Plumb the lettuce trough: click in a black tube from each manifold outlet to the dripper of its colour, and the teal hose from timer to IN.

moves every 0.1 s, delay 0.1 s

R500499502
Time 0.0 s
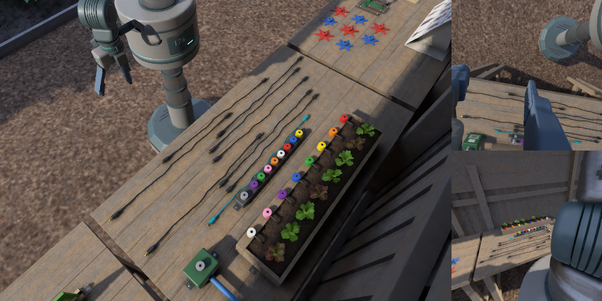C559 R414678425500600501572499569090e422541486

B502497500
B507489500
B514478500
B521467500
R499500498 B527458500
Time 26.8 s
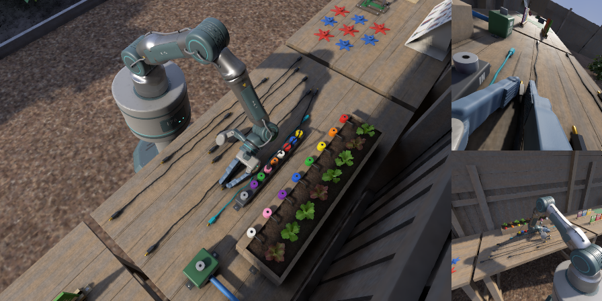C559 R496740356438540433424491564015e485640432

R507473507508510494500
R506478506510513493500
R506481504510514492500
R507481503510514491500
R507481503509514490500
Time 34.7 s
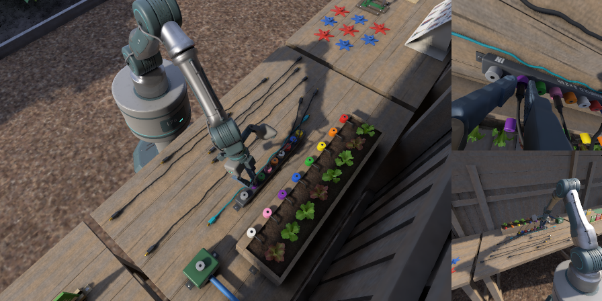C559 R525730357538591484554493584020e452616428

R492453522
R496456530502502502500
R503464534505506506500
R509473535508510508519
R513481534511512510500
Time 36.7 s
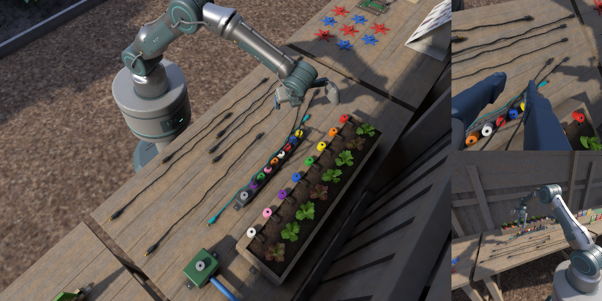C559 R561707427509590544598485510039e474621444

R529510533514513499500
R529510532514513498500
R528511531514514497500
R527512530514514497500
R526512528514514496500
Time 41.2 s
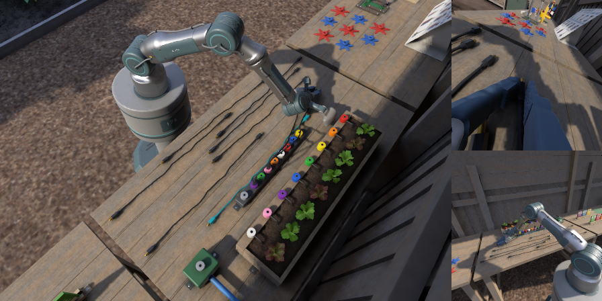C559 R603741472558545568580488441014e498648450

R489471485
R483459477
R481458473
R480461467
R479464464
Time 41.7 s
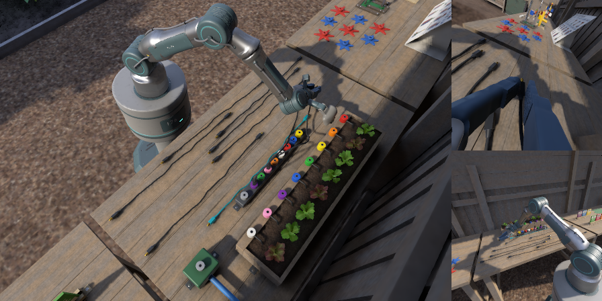C559 R598727463558545568579488440014e491637447

R478468461
R478471459
R478473458499499500500
R478476457497497501500
R478479457493494503500
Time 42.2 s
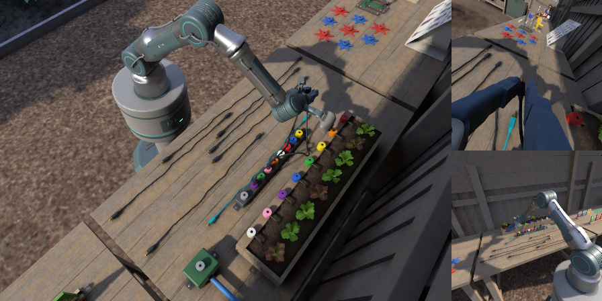C559 R587711441557545568580488441014e480630438

R478482458489491505500
R479484460487489505500
R479487461486489505500
R480489462486489504500
R480490461485488504500
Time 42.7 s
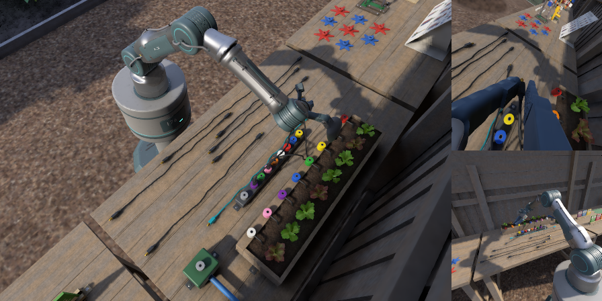C559 R576702419542562566589485457014e476631431

R480491461485488503500
R479492461485489503500
R479493461485489502500
R480494460485489502500
R480495460485489501500
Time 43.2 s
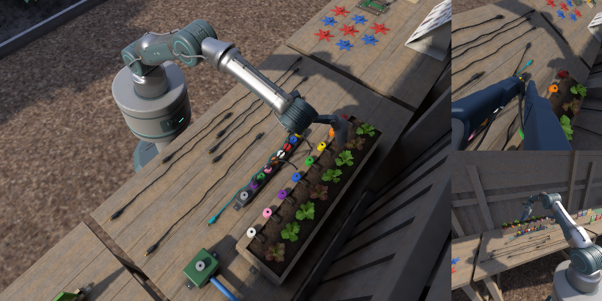C559 R565698397526580554596481482014e476637424

R480496461485488500500
R480497461485488500500
R481499461485489499500
R481500462485489499500
R481500463485489498500
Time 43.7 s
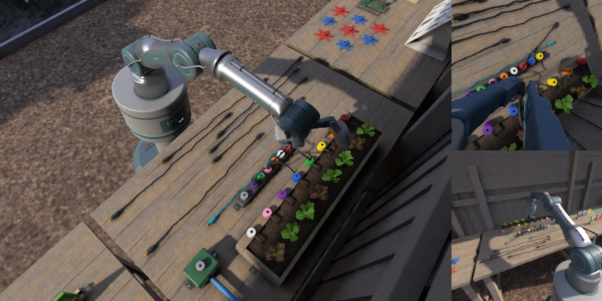C559 R556696375516592534598479509014e476642418

R482501464485489497500
R482501465485489497500
R483502465485490496500
R484503466485490495500
R485504469485489495500
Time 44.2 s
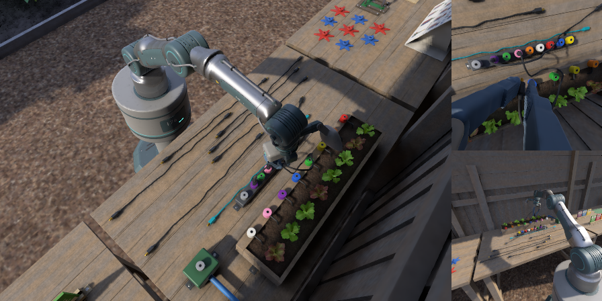C559 R547698355517598512592480534014e471638417

R486505470485489495500
R487505472485490494500
R488506473486490493500
R489507476487489492500
R490508478487489492500
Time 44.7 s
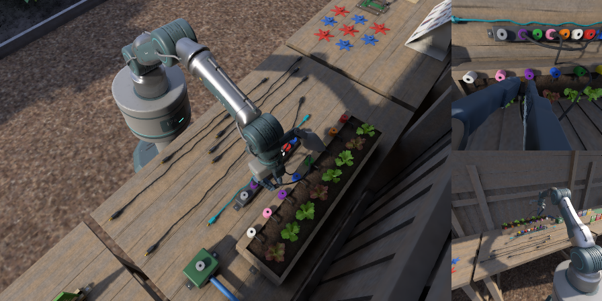C559 R540701338528596491580482557014e462629418

R492509480487490491500
R493511482488491491500
R493516484491493493500
R495518487495496496500
R498512493498498498500
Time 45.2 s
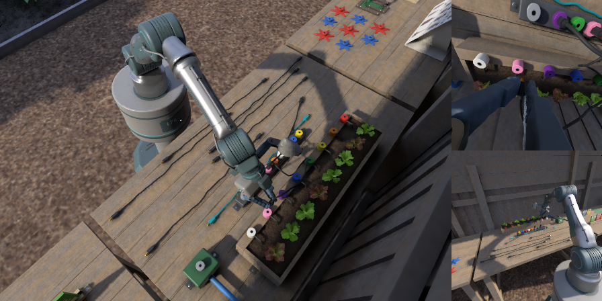C559 R536708327544587479566485574014e455625417

hold
R499498502
hold
hold
hold
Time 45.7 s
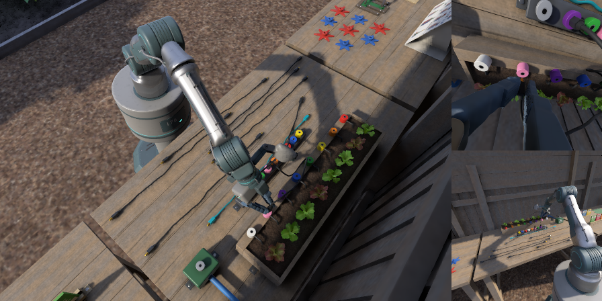C559 R535712325546586478564485575014e455627416

R500499502
R501499502
hold
hold
hold
R498501502499500499500
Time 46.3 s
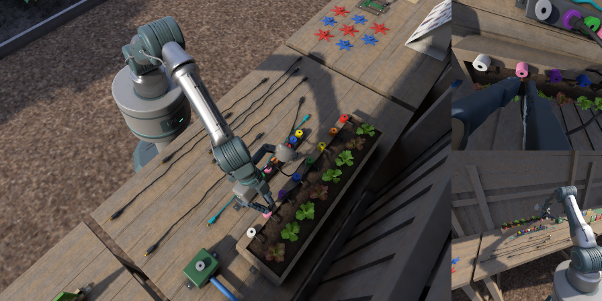C559 R536712326546586478564485575014e455627416

R497503502498500498500
R497503502
R498503502499501500500
R499504501
R500504501500500500490
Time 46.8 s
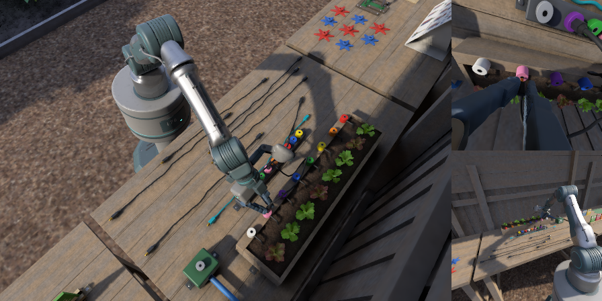C559 R535714326547585476564485575014e454626416

R500505501
R500506501499500500500
R499508501498500501500
R499510501497500503500
R498514501498500505500
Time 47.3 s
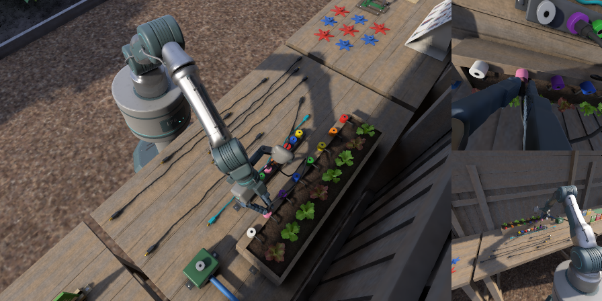C559 R535716326547584474564487576013e455626416

R497520501499500506500
R497525501502500505500
R497527502
R498525502
R499520503
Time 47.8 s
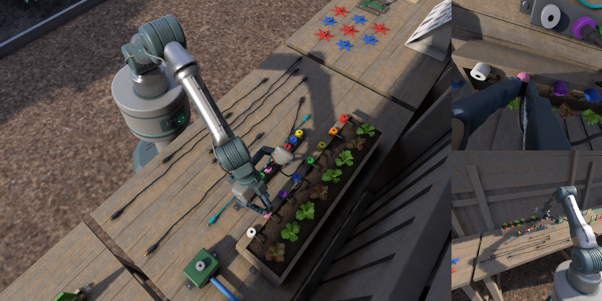C559 R534719326544585471564493576012e456627416

R500512502503500502500
R500504502502500501500
R500499501501500500500
R501495501500500500500
R501494501
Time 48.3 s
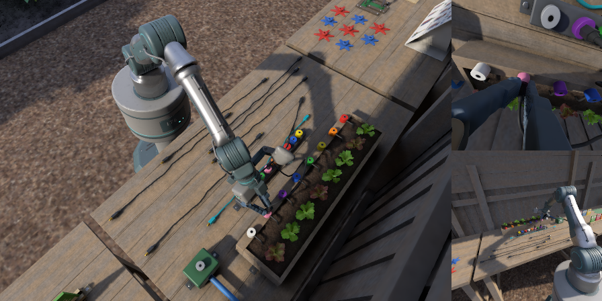C559 R534719326543586472564493576012e456627417

R501494501499500499500
hold
hold
R499498502500500500500
hold
hold
hold
R500498501
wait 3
R499498501500500500510
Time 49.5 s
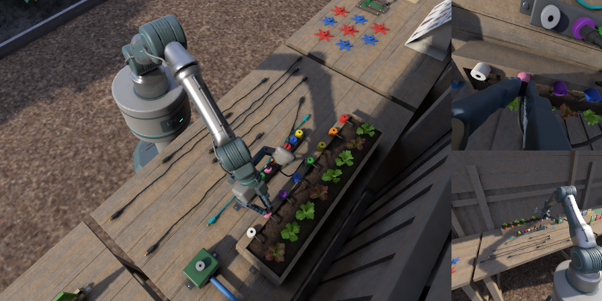C559 R534719326543586472565493576012e456626417

R499498501500500500507
hold
R499499501
hold
R495488505499500499500
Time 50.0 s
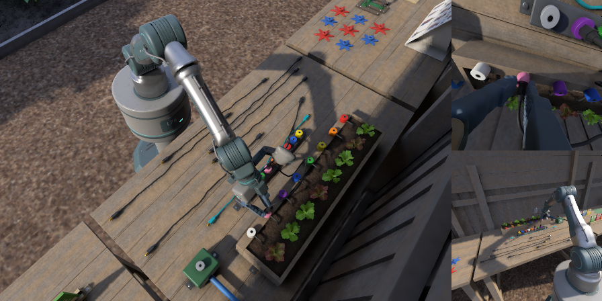C559 R534718326543586472564493576020e456626417

R489471511
R483457520501502501500
R482455527504503503500
R485457533507505506500
R489460539511508508500
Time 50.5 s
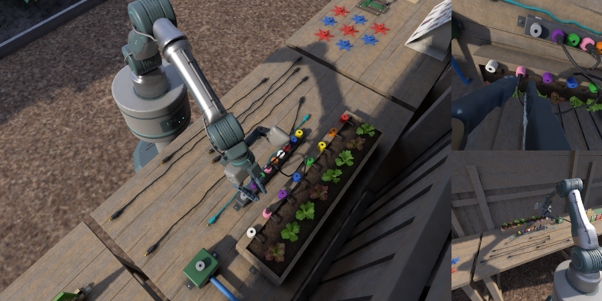C559 R527701335540587473567492574020e450616426

R494466544514510510500
R499473548515510510500
R505480551515510509500
R510486554515511508519
R514492555516511507500
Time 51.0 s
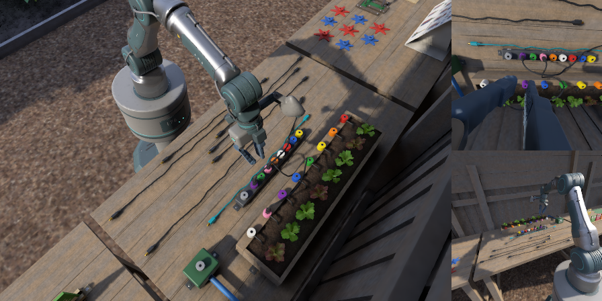C559 R526686359522597489581488558020e449610436

R518498556517510507500
R521503556516510506500
R524508556516510505500
R525511554516510504500
R526513552515509503500
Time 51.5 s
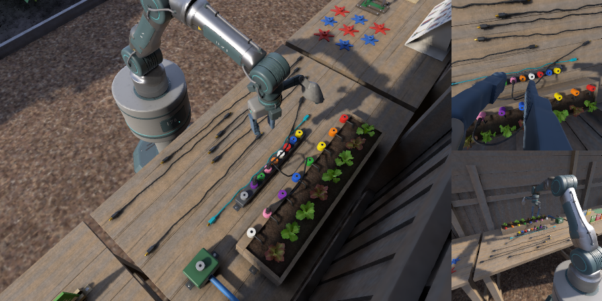C559 R537687388511598514592484536039e456611440

R527516551515509503500
R527517550515510502500
R528519548515510501500
R529521547515510501500
R530523546515510501500
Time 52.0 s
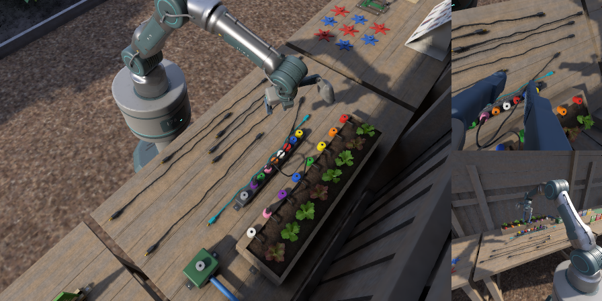C559 R551697414511592537597482515039e466616442

R530524545515510500500
R529525544515510499500
R529526543515511498500
R529527541516511498500
R528528539517512498500
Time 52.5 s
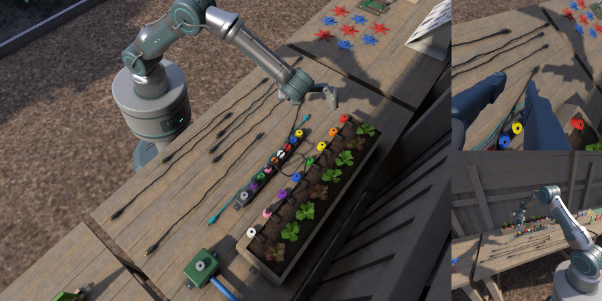C559 R567710438520580557598482491039e476623444

R527528535516512497500
R525527532516512497500
R522526528516512496500
R519525523516512496500
R515525518513510496500
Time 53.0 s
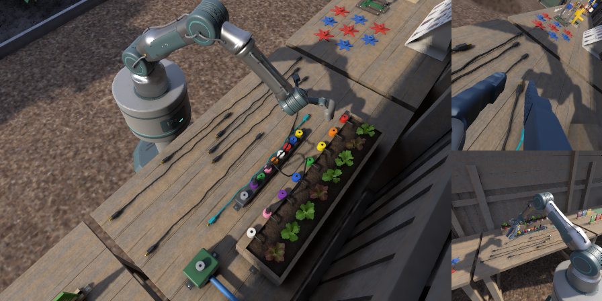C559 R581725455536559572593485466039e485632443

R512526514509508497500
R507519510505505498500
R502508504
R499500501500500499500
hold
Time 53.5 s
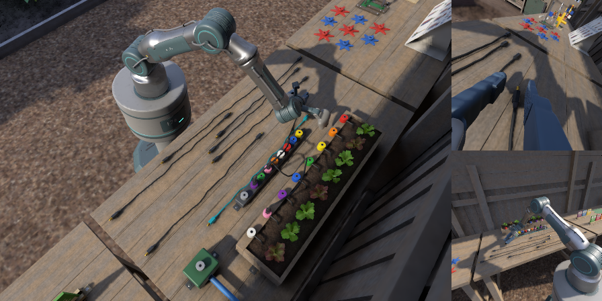C559 R586735461545550574588486455039e490639443

R499499500500500500485
R498500499
R497502498
R497506498
R498509499500499500496
